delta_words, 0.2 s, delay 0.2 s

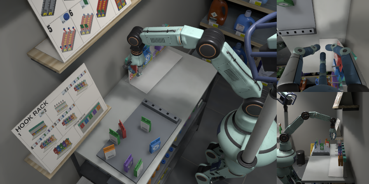R -11 1101 1000, 0 100 1, -35 -1 94, 18, tips 0 -17 146, 14 9 146, -15 9 146. Base. Camera 2184, 0 79 62, 100 0 0

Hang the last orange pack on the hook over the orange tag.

R left 35 down 14 near 112 cw 17 open 1t500501499i500500500m500500500
